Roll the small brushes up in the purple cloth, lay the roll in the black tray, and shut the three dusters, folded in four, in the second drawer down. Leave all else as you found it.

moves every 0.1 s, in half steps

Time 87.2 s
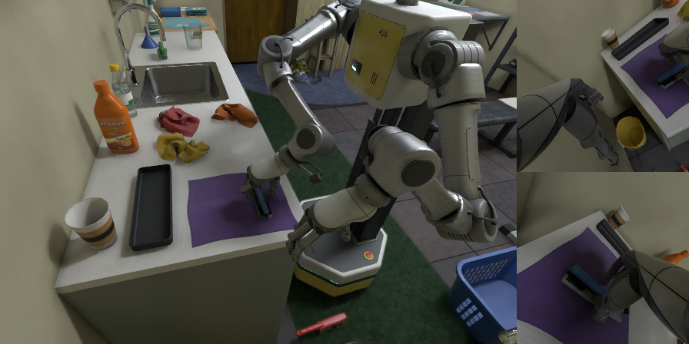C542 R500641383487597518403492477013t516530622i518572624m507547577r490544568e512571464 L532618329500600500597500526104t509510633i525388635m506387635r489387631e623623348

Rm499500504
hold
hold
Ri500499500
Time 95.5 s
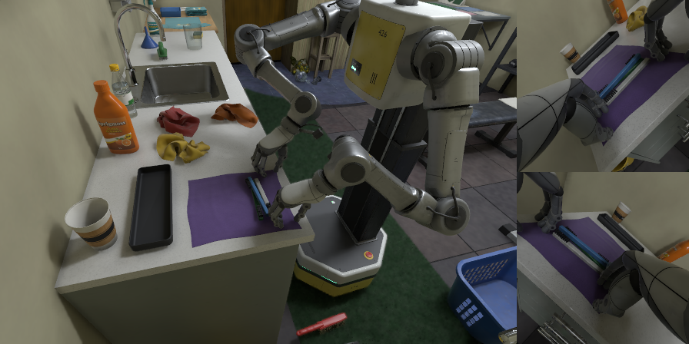C542 R510642411497600498409496458030t515528635i525574636m507574635r489574631e491571498 L521642364497600500600503504029t515472634i525427635m506426635r489425631e624637365

R502502502
Re498488498
hold
hold
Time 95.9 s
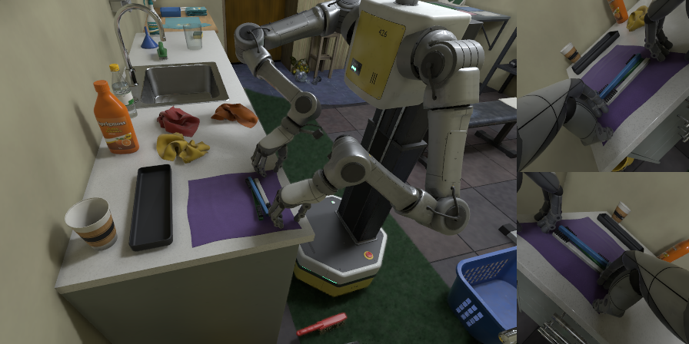C542 R510642411497600498409496458030t515528635i525574636m507574635r489574631e491570497 L521642364497600500600503504029t515472634i525427635m506426635r489425631e624637365

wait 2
R502502502 L502502502
R502504502 L502504502
R502506502 L502506502
R502508502 L500508502
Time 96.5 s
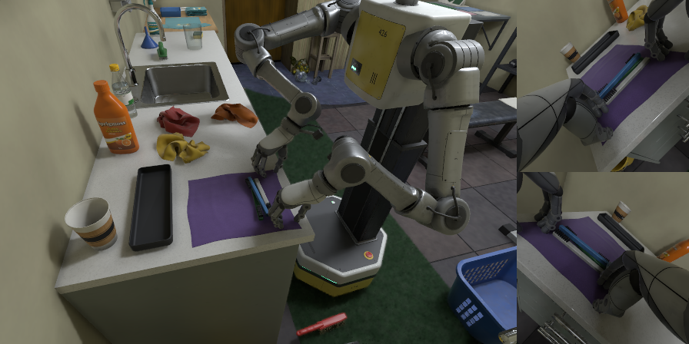C542 R510643411497600498409496458030t515528634i525574636m507574635r489574631e491571497 L521643364497600500600503504029t515472634i525427635m506426635r489425631e624637365

R502510502 L500508502
R500508502 L500510502
Rt500499500
hold
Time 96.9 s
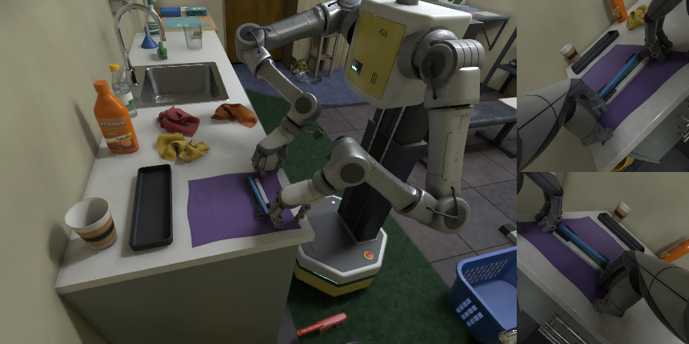C542 R510643412497600498409497458029t515528634i525574636m507574635r489574631e491571497 L521643364497600500600503504030t515472634i525427635m506426635r489425631e624637365

Rt500499500 L502510502
Rt500499500
Rt500499500
Rr500497500 Lt500498500i500502500m500503500r500503500
Rt500507499i500495499m500498499r500494500 L500508502t500493499i500504499m500502499r500506500
Rt500500501i500498500m500498500r500499500 L500506502t501483495i499510497m500505498r500506500
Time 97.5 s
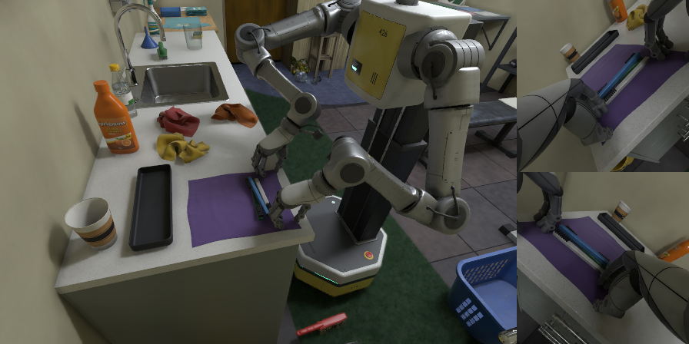C542 R510643411497600499409497458029t515528634i525573635m507574635r489571632e491571497 L521643364497600500600503504026t515471634i525429635m506428635r489428631e623637365

Rt500502500m500499500r500499500 Lt502474492i499514496m500507498r500505500
Rt501512497i499493498m500496499r500497500 Lt501482494i499510497m500505499
Rt500500501i501500500m500499500r500501500 L502502502500500502500t499493498i500504499r500503500
Rt500504499i500497499m500499499r500498500 L504504503t498504503i500500501r500503500
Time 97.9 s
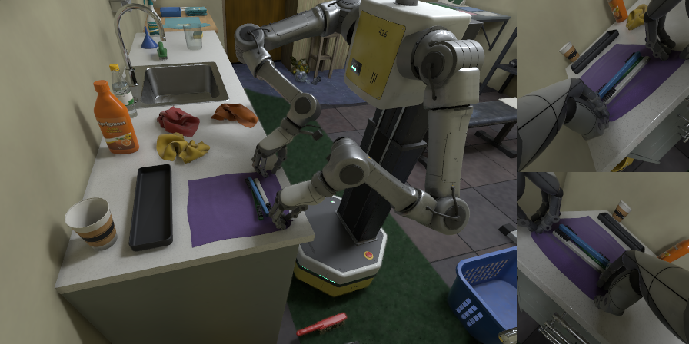C542 R510643411497600499409497458016t516536633i524567634m506570635r489569632e491571497 L521644364497600500600503504000t519450628i524440632m506434633r489433631e624637365

Rt499493502i501504501m500501501r500503500 L502506502t497507504i500498502m500500501r500503500
Rt499492502 L502508502t498508503r500503500
R502506502t498491502i500503501 Lt498506502r500503500
R502508502t498491502 L502510500t498506502i501497501m500500501
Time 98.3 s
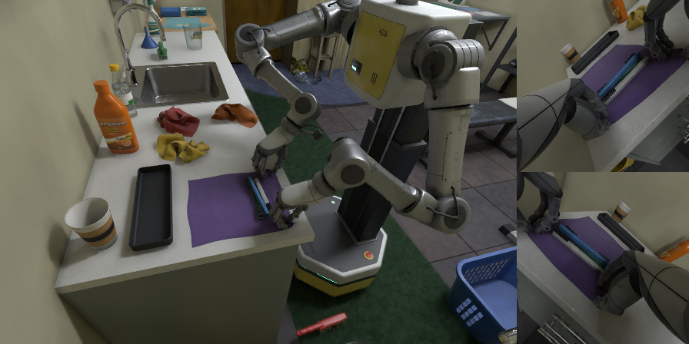C542 R510643411497600498409496459021t516533634i525571635m507571635r489572632e491571497 L521644364496600500600504504003t518456631i524439633m506434634r489437631e624637366

Rt498491501 Lt498506502
Rt499497501r500497500 L502508500t498507502i501496501
Rt500505499i500496499m500498499r500494500 Lt498508502i501495501m500498501r500497500
Rt500499501i500498500m500498500r500498500 Lt498510503i500494502m500497501r500494500
